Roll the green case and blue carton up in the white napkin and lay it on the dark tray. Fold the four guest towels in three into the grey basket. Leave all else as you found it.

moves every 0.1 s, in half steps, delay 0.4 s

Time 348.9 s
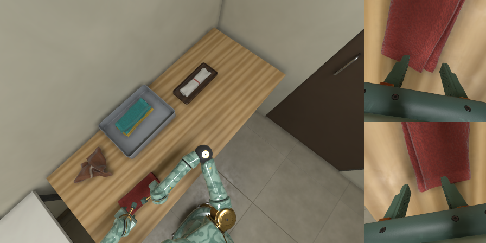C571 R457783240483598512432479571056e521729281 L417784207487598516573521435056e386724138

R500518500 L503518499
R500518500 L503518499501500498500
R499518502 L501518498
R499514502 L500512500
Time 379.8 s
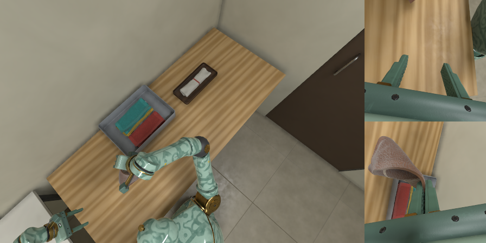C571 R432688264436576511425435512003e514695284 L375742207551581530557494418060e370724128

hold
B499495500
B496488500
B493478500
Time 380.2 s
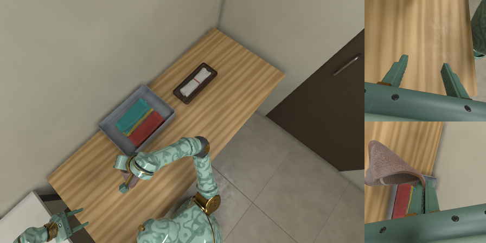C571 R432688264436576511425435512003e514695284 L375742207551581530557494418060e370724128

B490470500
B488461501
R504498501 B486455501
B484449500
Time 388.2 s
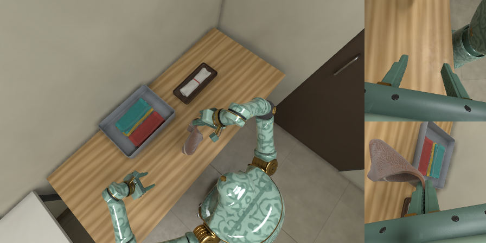C571 R509688307436576510425435512003e591695327 L452742250551581530557494418060e447724171

hold
hold
hold
hold
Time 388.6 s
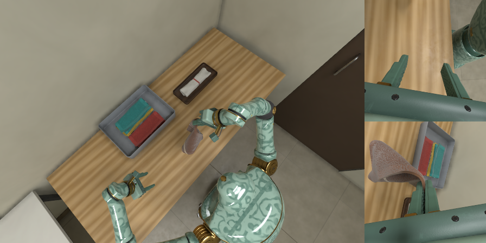C571 R509688307436576510425435512003e591695327 L452742250551581530557494418060e447724171

hold
hold
hold
hold
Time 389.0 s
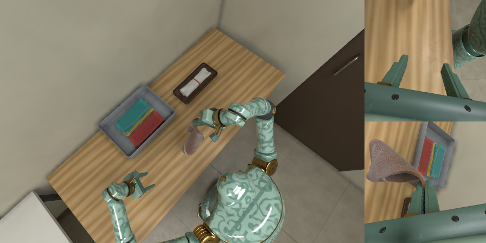C571 R509688307436576510425435512003e591695327 L452742250551581530557494418060e447724171

hold
hold
hold
R504500501496506499500 L505496504503500499500
R506500502490512499500 L510492508503498497500
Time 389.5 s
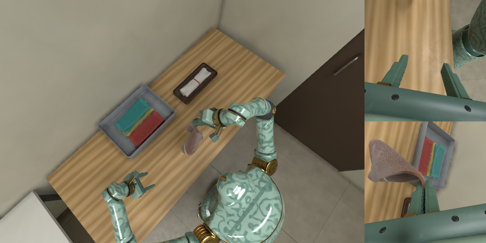C571 R509688307436576510425435512003e591695327 L452742250551581530557494418060e447724171

R509500505484520499500 L517490512506496496500
R510502508480526498500 L520488515508496494500
R512504508478528497500 L520488515509496492500
R510504508478528497500 L520488515509496492500
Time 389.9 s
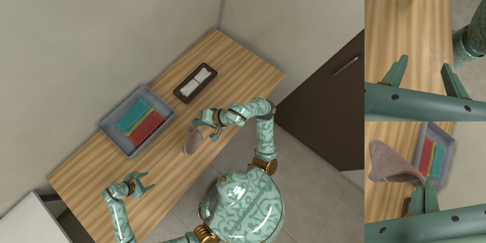C571 R509688307437577511425436514003e591695327 L452742250552580530557494418060e447724171

R512502508478530497500 L520488517508496494500
R513502506478530495500 L520488517508496494500
R511502506478530495500 L522488518506498494500
R509502505480530498500 L520488515506498494500
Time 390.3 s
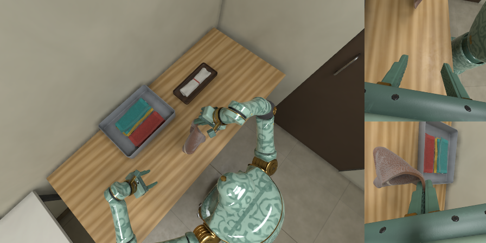C571 R511689309440579510428440535003e591695327 L456740253554576535559496420060e447725171

R510502508480530498500 L520488515509496492500
R511502506480530498500 L520490515509496492500
R511502506480532498500 L520490515508496494500
R510504508482532496500 L520490517506496494500
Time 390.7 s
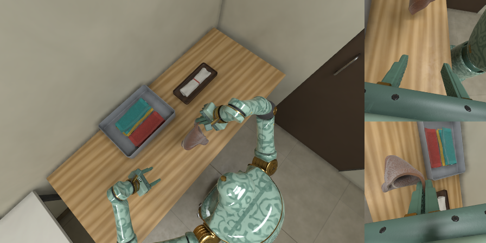C571 R513689310444582510436450559003e591695326 L460737257556572541561497421060e446727172

R510502508482530496500 L520490517506496494500
R509502505482530496500 L520490515506498494500
R509502505482532498500 L520490515508498494500
R509502505482532498500 L520490515508498494500
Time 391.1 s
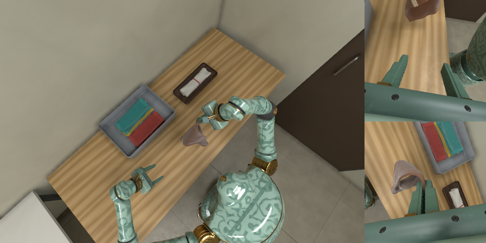C571 R515690312448585509451461578003e591694326 L464735261559567546563498422060e446728172

R509500505482532496500 L520492515506496494500
R509500505484532497500 L520490515506496494500
R510500503484532497500 L518492514506498496500e500500500
R510502503484532497500 L518492514506498496500e500500500
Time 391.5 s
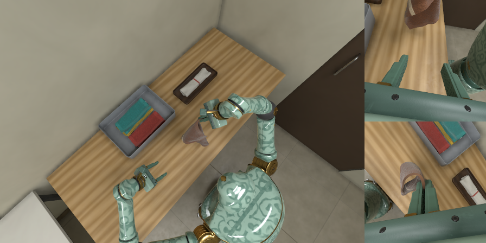C571 R516691313452587509469474591003e591694326 L468733264561562550565499424060e445729173

R509502505484532497500 L518492514506496494500e499502502
R509502505486534498500 L520490515506496494500
R509500505486534498500 L520492515506498494500
R509502505486534498500 L518492514506498496500
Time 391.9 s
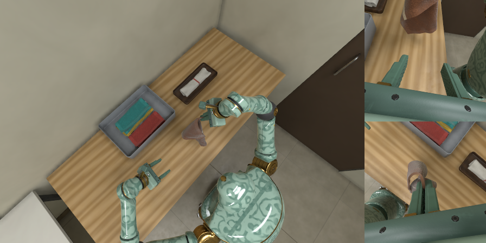C571 R518692315456590509491486599003e591693325 L471732267562557554566500425060e445730173

R507502504484534497500 L518492514506498496500
R508500502486534498500 L518492514506498496500
R508500502486532498500 L518492514506498494500
R507500504489532496500 L518494514506498494500
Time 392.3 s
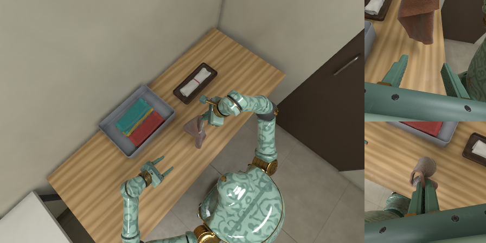C571 R520692316460591509515497599003e591693325 L475730271563552558568500426060e445731174

R509502505489534496500 L520494515506498496500
R510500503488534498500 L521492513506496496500
R510500503488534498500 L519492513504496495500
R507500504489534496500 L519494513504498495500
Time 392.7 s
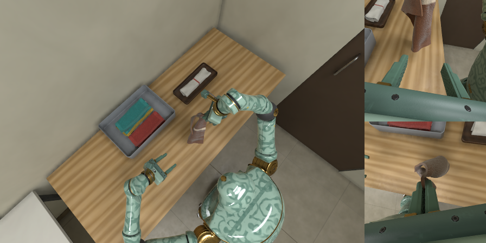C571 R521693317464593508538507592003e591692324 L479729274564547561569500428060e445732176

R505500504489536496500 L518494514506498496500
R506500502490534497500e494502498 L517494514506498496500
R506500502492526498500 L513496511504498495500
R504500501494518498500 L510498508
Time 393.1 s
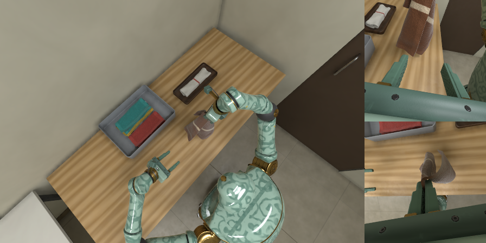C571 R522693318468595507559513580003e591691323 L483727277564543564571500429060e444733177

R504500501498510499500
R503498499500504500500
hold
hold
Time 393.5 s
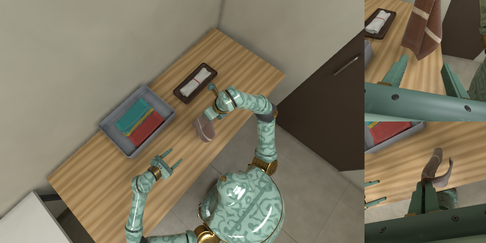C571 R523693319473596507576517563003e590691323 L486726280565538566571500430060e444734179

hold
L503498499
hold
hold
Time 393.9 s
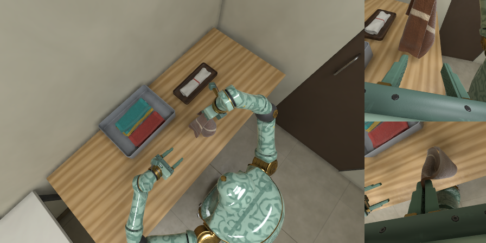C571 R524693319473596507579517559003e590691322 L487726281565538566572500430060e444734179

hold
hold
hold
hold
